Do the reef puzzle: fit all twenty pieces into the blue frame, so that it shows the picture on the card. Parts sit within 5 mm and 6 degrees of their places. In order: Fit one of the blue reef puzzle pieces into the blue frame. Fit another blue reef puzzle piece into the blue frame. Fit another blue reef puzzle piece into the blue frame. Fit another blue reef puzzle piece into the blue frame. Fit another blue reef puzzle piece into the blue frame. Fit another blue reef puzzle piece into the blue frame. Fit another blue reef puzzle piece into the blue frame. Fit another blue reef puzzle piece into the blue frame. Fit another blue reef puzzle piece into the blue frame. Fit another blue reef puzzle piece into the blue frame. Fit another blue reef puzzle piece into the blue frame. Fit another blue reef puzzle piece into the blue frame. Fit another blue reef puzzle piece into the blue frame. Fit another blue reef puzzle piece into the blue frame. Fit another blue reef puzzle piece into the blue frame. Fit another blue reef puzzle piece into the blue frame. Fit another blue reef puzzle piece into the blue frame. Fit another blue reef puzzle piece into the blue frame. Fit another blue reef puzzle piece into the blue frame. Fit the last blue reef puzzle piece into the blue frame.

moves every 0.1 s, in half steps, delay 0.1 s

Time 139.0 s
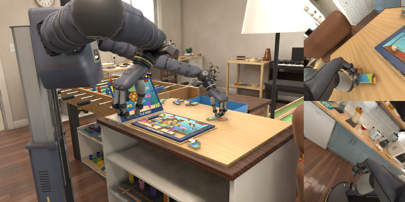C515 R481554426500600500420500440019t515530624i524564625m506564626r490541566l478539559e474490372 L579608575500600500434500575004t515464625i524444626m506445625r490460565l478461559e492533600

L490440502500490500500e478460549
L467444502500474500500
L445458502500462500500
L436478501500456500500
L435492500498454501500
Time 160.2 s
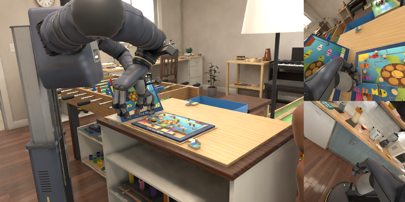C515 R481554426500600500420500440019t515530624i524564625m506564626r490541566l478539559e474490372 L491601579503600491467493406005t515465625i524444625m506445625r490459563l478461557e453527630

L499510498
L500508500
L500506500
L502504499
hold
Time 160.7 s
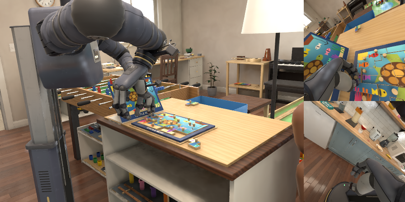C515 R481554426500600500420500440019t515530624i524564625m506564626r490541566l478539559e474490372 L491604579503600491467493406005t515465625i524444625m506446625r490459563l478461557e454528629

L499502503
L498504501
L497504499
L499504496
hold
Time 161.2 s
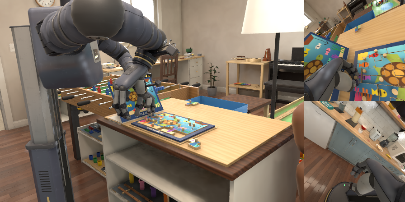C515 R481554426500600500420500440019t515530624i524564625m506564626r490541566l478539559e474490372 L491604579503600492467493406005t515465625i524444625m506446625r490459563l478461557e454528629

L501506497
L502506499
L503506501
L501504502
L499506503
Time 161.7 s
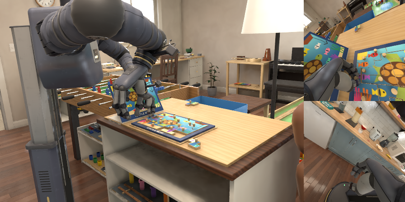C515 R481554426500600500420500440019t515530624i524564625m506564626r490541566l478539559e474490372 L491604579503600491466493406005t515466625i524445625m506446625r490459563l478461557e454528629

L500510500500498500500
L500514500t500495498
L500514500
L500500500500500500500
L500500500499500503500
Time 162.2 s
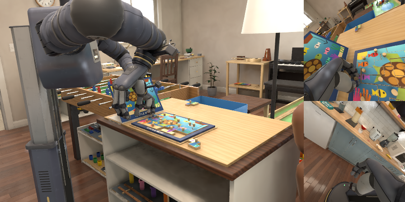C515 R480554426500600500420500440019t515530624i524564625m506564626r490541566l478539559e474490372 L491605579504600492467494406005t514467625i524447624m506446625r490459563l478461557e454529629

hold
hold
hold
hold
L499488503
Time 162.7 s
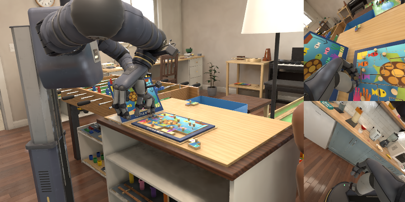C515 R481554426500600500420500440019t515530624i524564625m506564626r490541566l478539559e474490372 L491605579503600492467493406005t514466624i524446625m506446625r490459563l478461557e454529629

L499476503497500503500
L503482503487500511500
L508496503480500521500
L506502504484500515500
L503500501493500505500
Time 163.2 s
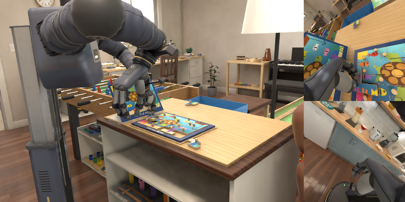C515 R481554426500600500420500440019t515530624i524564625m506564626r490541566l478539559e474490372 L492602579493598481469480407005t514465624i524445625m506445625r490459563l478461557e452524631

hold
hold
L499500498502500499500
L497502497510498492500t502497499i499501500m500502499
L496504495518496486500
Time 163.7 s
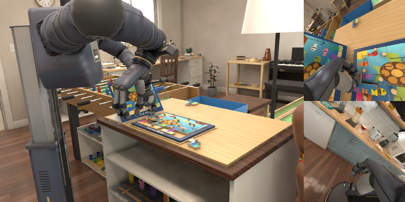C515 R481554426500600500420500440019t515530624i524564625m506564626r490541566l478539559e474490372 L492602579495599484469483406005t515465624i524444625m506445625r490459563l478461557e452525631

L497504497515498490500
L499506498505500496500
L500508500
L500510500
L500512500t499497500
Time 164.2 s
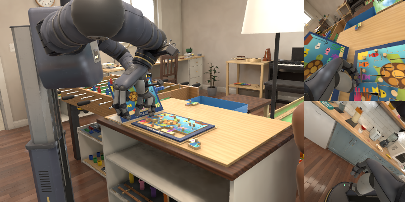C515 R481554426500600500420500440019t515530624i524564625m506564626r490541566l478539559e474490372 L492604579500599490469490405005t516465624i524444626m506446625r490459563l478461557e454528629

L500512500
L500500500500500500500
hold
hold
hold
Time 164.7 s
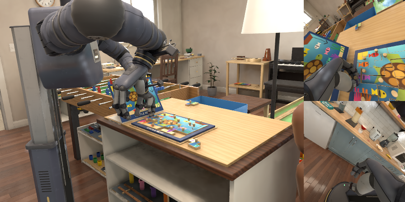C515 R481554426500600500420500440019t515530624i524564625m506564626r490541566l478539559e474490372 L492604579500600490469491405005t515465625i524444625m506446625r490459563l478461557e454529629

hold
hold
L499492498
L499488498
L499488498507502497500
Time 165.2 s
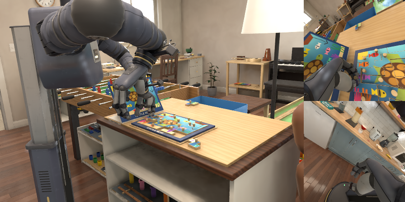C515 R481554426500600500420500440019t515530624i524564625m506564626r490541566l478539559e474490372 L492603579500599490469490405005t515465625i524444625m506446625r490459563l478461557e454528629

L497492497512506493500
L497498497509504494500
L499500498
hold
hold
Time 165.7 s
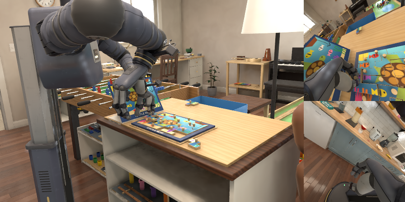C515 R481554426500600500420500440019t515530624i524564625m506564626r490541566l478539559e474490372 L491602579503600496467497406005t515465625i524444625m506446625r490459563l478461557e455530628

hold
hold
L498500501
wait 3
L501502502500502500500
L501504502497504499500
L501506502
L498506501
